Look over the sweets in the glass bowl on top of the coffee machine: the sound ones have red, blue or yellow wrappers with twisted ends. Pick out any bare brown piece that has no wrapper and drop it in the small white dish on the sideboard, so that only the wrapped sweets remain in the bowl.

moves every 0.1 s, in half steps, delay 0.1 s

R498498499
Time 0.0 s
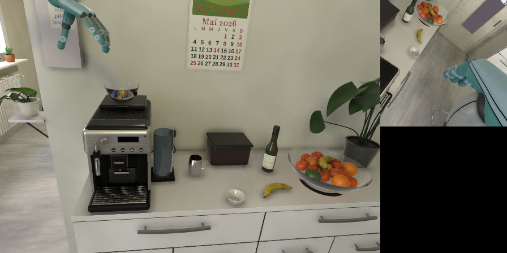C523 R423520427500600500599500514096t515488623i521606624m504606625r487607622l472604602e338470344

Rm500498500
Ri498500500m500481499r500489501l500498501
Ri496500500m500456485r500458494l502476507
Ri495500500m502445462r502437467l506446496
Rm502459456r503450448l507439468
Ri498500500m502483469r502477457l505462455
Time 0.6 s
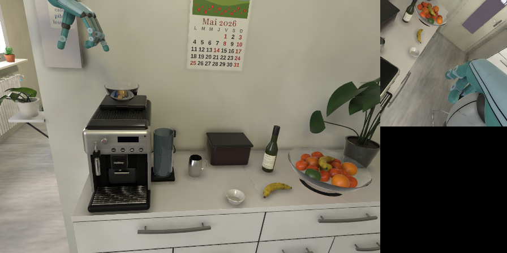C523 R423520427500600500599500514076t515488623i517605624m505552599r488550602l476562605e338470344

Rl501489465
Rm500499494l500500486
Ri499500500m500500496r500501495l500501494
R500506513t500503501i500496501
R498516533t500507501i500493501
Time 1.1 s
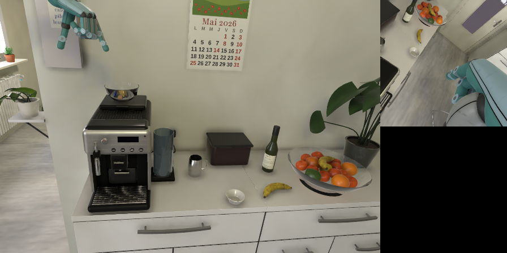C523 R423520427500600500599500514072t515488623i515605624m506544575r490540568l478539561e338470344

R500530564498500499500t500510501i500491501
R500542590496500500500t500511500i500490500
R501550609t500510500i500490500
R501556621496500500500t500510500i500490500
R500558624496500498500t500511500i500490500
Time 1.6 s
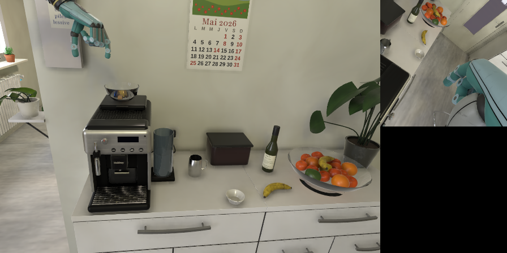C523 R423528442500600498599500514049t515503624i515589625m506544575r490540566l478539560e345471353

R500560627496500498500t500511500i500489500
R499560629496500498500t500512500i500489500
R500560627496500500500t500510500i500489500
R500560627496500500500t500509500i500490500
R499560626496500498500t500508500i500496500
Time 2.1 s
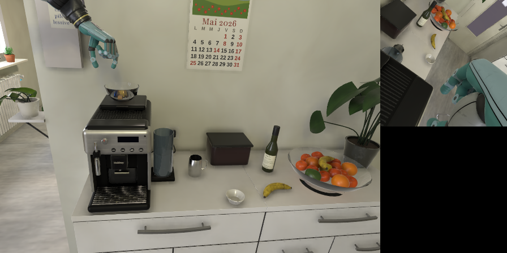C523 R424541471500600494599500513022t515521624i515571625m506544575r490540566l478539560e361479379

R499560626496500498500t500502500i500496500
R499560626496500498500t500503500
R500560624496500498500t500504499i500494499m500500499r500500499l501500499
R500558620496500498500t501518495i502482495m500500497r500500497l501500497
R499550604496500498500t500501500i499500500m500499500r501500500l501500500
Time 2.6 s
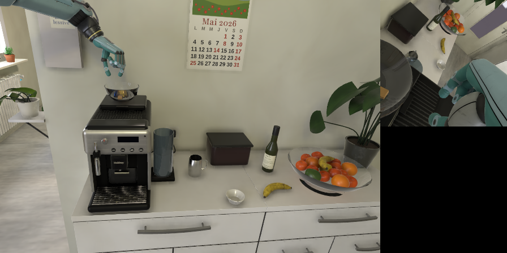C523 R424552494501600491599500513013t515527624i516565625m506544574r490540566l479539560e367491398

R499540583t501508498i501493498m500500499r500500499l500500499
R500526555498500499500t499492502i498510502m500500502r500500501l500500501
R498514529
Rt499493502i499508502m500500501r500500501l500500501
hold
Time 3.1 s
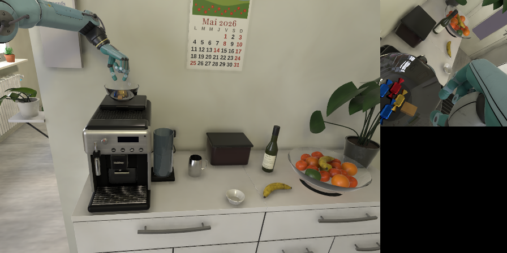C523 R424559508502599489599500513013t515528624i515567625m506544575r490540566l479539559e370506415

hold
hold
hold
R499496497
R498494495
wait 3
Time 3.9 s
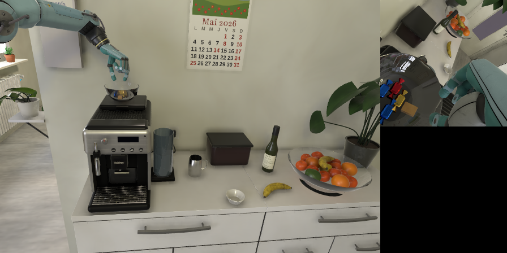C523 R424559508502599489599500513014t515526625i515567625m506544574r490540566l479539560e370506415

R498500499
R497518505496500500500
R496540512489500499500
R495568518485500499500
R494586520485500499500
R497586514488500498500
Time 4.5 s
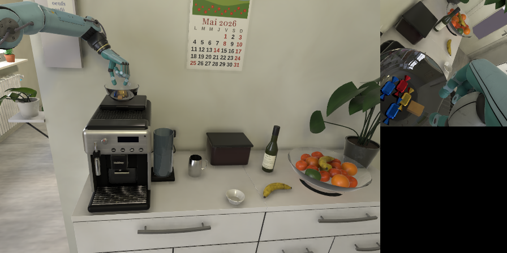C523 R423566510502599484599500513014t515526625i515567625m506544574r490540566l479539560e370510418

R498574508
R499556502
R496540498
R497522496
hold
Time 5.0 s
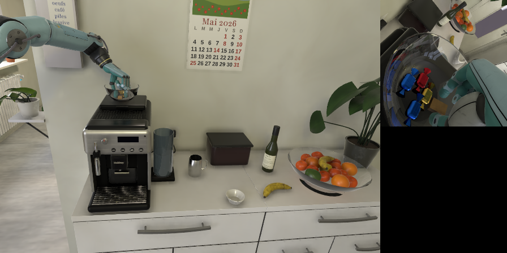C523 R423579511503598479599500513014t515526625i515567625m506544574r490540566l479539560e370517424

hold
R499500497
hold
R499500497
Rt500504500i500497500
Rt500505500i500495500
Rt500505500i500495500
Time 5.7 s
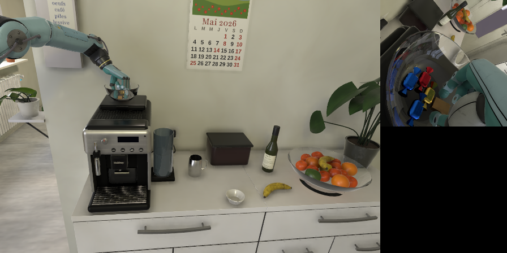C523 R423580512503598480599500513011t515529624i515566625m506544574r490540566l479539560e370517424

Rt500504500i500495500
Rt500504500i500495500
Rt500503499i500496499
Rt500507498i501493498m500500497r500500497l500500498
Rl501500497
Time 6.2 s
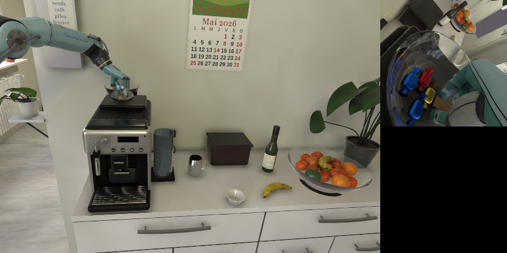C523 R423580512503598480599500513005t515532625i515562626m506544574r490540566l479539559e370517424

R499492497t500509498i501492498m500500497r500500497
R499482497t501508498m500500497r500500497l501501497
R498466499m500500497r500500497
R496450498m500500497r500500497l500500498
R496432498m500500497r500501497l500500498
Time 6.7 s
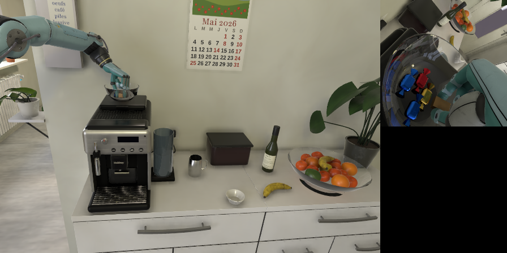C523 R423577512503598480599500513004t515533624i515561626m506544569r490540560l479540555e370517423

R499416497
R499416497m500500497l500501498
R499426497
R497448496r499501499l500501499
R499470497
